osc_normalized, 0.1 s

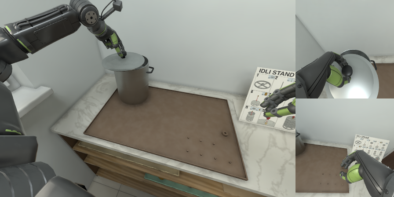R 423 -169 1202, 6 41 -91, 98 -18 -1, 14, tips 15 32 124, 24 61 125, 6 62 126, -10 40 66, -21 39 60. L 583 381 1199, 19 -32 -93, -85 -53 1, 32, tips 15 -23 124, 24 -71 125, 6 -69 125, -10 -43 55, -22 -42 51. Base. Camera 99 34 1441, 67 29 -68, 40 -92 0

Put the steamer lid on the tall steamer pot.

[0.000, 0.000, 0.000, 0.000, 0.000, 0.000, 0.71, 0.000, 0.000, 0.000, 0.000, 0.000, 0.000, 0.000, 0.000, 0.000, 0.000, 0.000, 0.000, 0.000, 0.000, 0.000, 0.104, 0.010, -0.005, 0.000, 0.000, 0.000, 0.64, 0.000, 0.000, 0.000, 0.000, 0.000, 0.000, 0.000, 0.000, 0.000, 0.000, 0.000, 0.000, 0.000, 0.000, 0.000, 0.000, 0.000, 0.000]
